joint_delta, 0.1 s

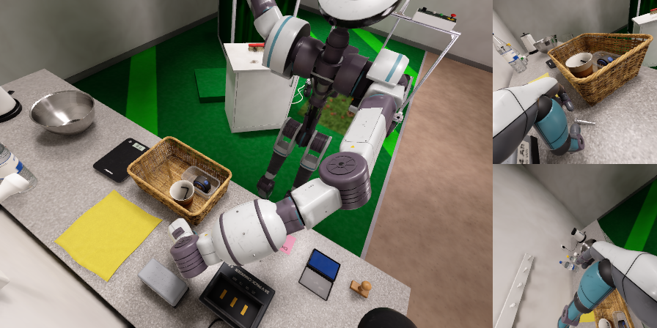R joints 48 129 21 141 -83 88 0, 367 -363 707, 95 4 -30, -8 -92 -38, 119, tips 21 -14 152, 30 130 154, 6 130 155. L joints 101 5 -121 51 -27 63 104, 744 -113 53, -20 5 -98, 21 98 1, 18, tips 24 -31 133, 26 -85 135, 8 -54 93. Torso joints 549. Camera 959 160 916, -57 -27 -78, -54 84 10

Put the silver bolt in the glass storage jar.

R501500500500500500500500t500500500 L484494498501495482498501t500500500i500500500m500500500
